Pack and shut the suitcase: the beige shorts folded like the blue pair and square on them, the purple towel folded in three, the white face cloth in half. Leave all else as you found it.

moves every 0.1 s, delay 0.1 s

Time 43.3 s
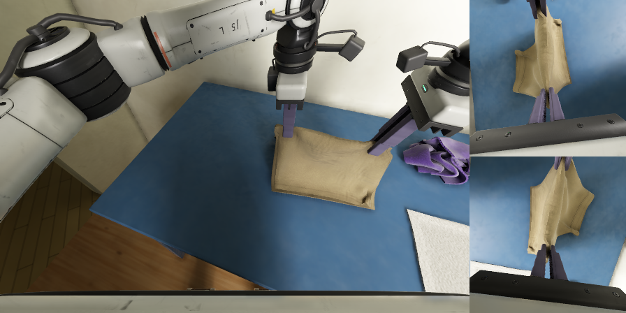C552 R579577320495599511526491596009e629539261 L532577333519598505477509403008e451525301 E500552

R486472505504497500500e495485511 L485473499503497500500
R483475506504497500500e494485513 L481475500504496499500
R479479507504497500500 L477479501504496499500
R475482506504497500500 L473481502503496500500
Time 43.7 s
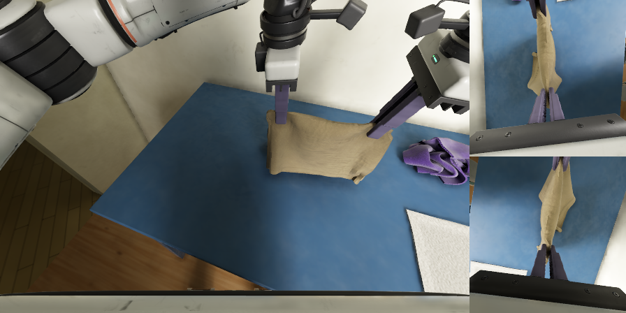C552 R572566322495599516522485596009e626534267 L524566333519597512483515403008e442520302 E500552

R473484506504497501500e491481512 L471484502503497500500
R472485507504497501500e491478511 L471486502503497500500
R472486506504498500500e487484515 L471487502503496500500
R471488505503498500500e486487516 L471487501503497500500
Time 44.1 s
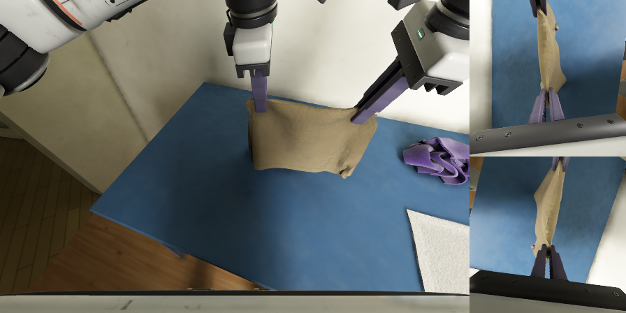C552 R559559325494597522518480596009e620526274 L511559334519597518488520403008e430517300 E500552

R471488505503497501500e487485513 L470487500503497500500
R472486505504497501500e485484513 L471486500503497500500
R473485504504498500500 L472486499503497500500
R473484503504498501500 L473484497503496500500
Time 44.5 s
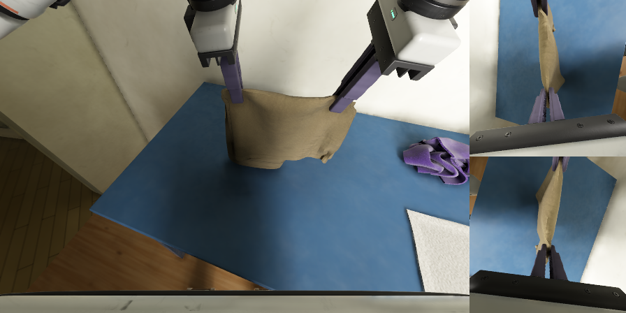C552 R547554327492596526515475596009e613520280 L498554333518595524493525404008e418515297 E500552

R475480502504496501500e487482507 L476480495503495500500
R478477500505496501500e489478503 L479477492504495500500
R482475498505496501500e490482502 L482475490505495500500
R484474497505496501500 L484474490505495500500
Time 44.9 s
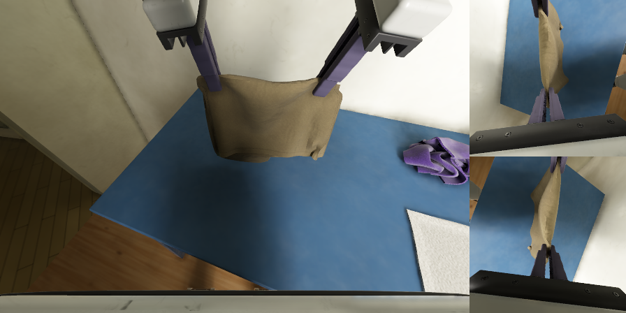C552 R537544327490594532510469594009e608512283 L488544330517594531500532405008e410511293 E500552

R486473497505496502500 L486473489504494500500e490479487
R488473496504496502500 L487473488503494500500e490476485
R490474495504496501500 L489474488503495500500e493481488
R492477496504496501500e496485496 L492477490503496500500e494482488
